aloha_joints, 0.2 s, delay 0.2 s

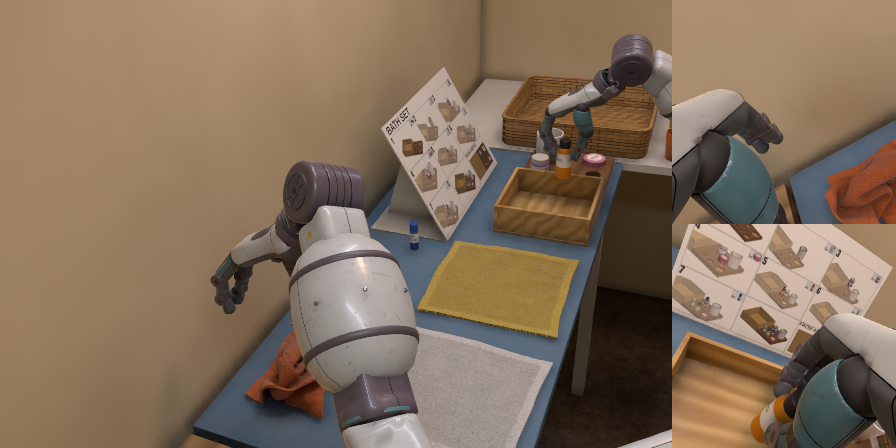R joints -1 68 61 121 69 -85 25, 524 -624 961, 0 1 -100, 96 -27 0, 27, tips 22 34 153, 30 81 154, 6 82 154. L joints 109 39 -48 101 52 -98 44, 837 185 1034, 0 0 -100, -100 0 0, 119, tips 22 14 152, 30 -130 154, 6 -130 154. Torso joints 299. Camera 343 943 1693, 38 -77 -50, -91 -40 -8
[1.901, 0.675, -0.833, 1.754, 0.908, -1.715, 0.762, 1.00, 0.022, 0.014, 0.152, 0.030, -0.130, 0.154, 0.006, -0.130, 0.154, -0.011, 1.181, 1.073, 2.116, 1.208, -1.492, 0.438, 0.23, 0.022, 0.034, 0.153, 0.030, 0.081, 0.154, 0.006, 0.082, 0.154, 0.299]

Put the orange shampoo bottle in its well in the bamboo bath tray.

[1.900, 0.675, -0.834, 1.754, 0.907, -1.715, 0.762, 1.00, 0.022, 0.014, 0.152, 0.030, -0.130, 0.154, 0.006, -0.130, 0.154, -0.021, 1.127, 1.156, 1.972, 1.212, -1.507, 0.257, 0.10, 0.022, 0.040, 0.152, 0.030, 0.078, 0.153, 0.006, 0.080, 0.154, 0.300]
